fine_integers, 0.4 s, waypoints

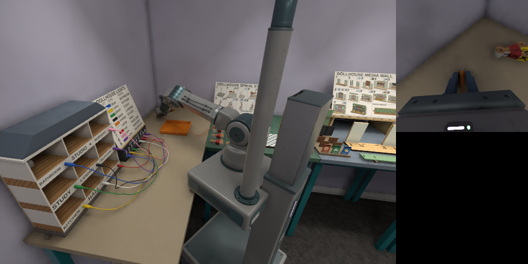R 885 -131 818, 69 -7 -72, -10 -99 0, 19. Base. Camera -278 612 1426, 61 -62 -49, -71 -71 2
88521,-13084,81831,28739,-1496,11629,1933,0,0,0

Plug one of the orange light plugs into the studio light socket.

88510,-13051,81633,28742,-1483,11635,33,21,0,-5
